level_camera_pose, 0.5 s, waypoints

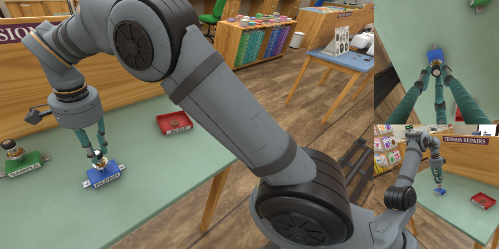R -236 424 347, 0 100 1, -92 0 38, 29. Base. Camera 1400, 5 65 76, 100 -7 0
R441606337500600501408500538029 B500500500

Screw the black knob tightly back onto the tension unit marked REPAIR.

R441606337500600501410500544019
